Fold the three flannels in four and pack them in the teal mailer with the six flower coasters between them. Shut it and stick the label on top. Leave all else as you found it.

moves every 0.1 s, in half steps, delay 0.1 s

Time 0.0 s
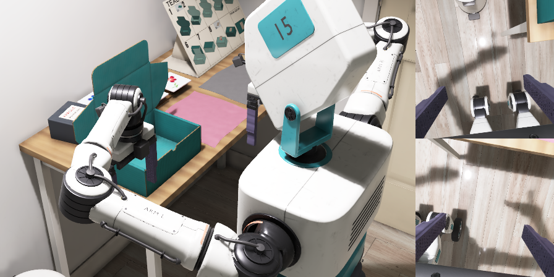C534 R537735606500600500555500584128e612661601 L454731532500600500555500584128e444666457

hold
R500496500 L500496500
R500482500e500482500 L500482500e500482500
R500466500e500464500 L500466500e500464500
R500454500e500454500 L500454500e500454500
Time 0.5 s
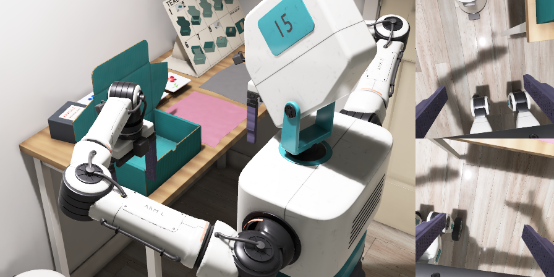C534 R537731606500600500555500584128e612657601 L454727532500600500555500584128e444662457

R500448500e500454498 L500448500e502454500
R500452500e500458498 L500452500e502458500
R500462500e500464500 L500462500e500464500
R500464500e500464500 L500464500e500464500
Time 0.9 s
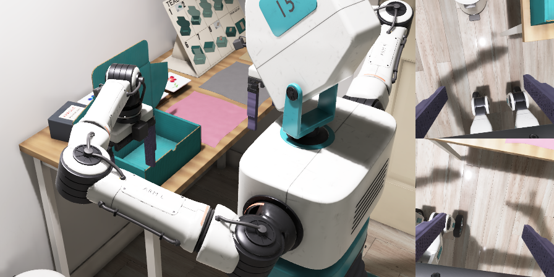C534 R537722606500600500555500584128e612650601 L454717532500600500555500584128e444655457

R500466500e500464500 L500466500e500464500
R500468500e500464502 L500468500e500464500
R500478500e499468504 L500476500e498468500
R500490500
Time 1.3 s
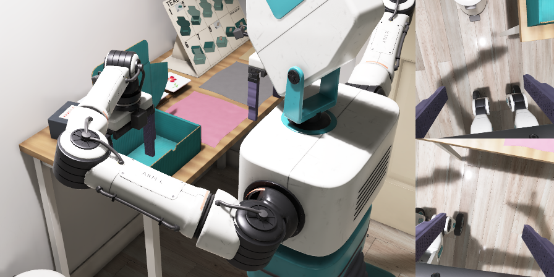C534 R537714606500600500555500584128e612640601 L454710532500600500555500584128e444645457

hold
hold
hold
hold
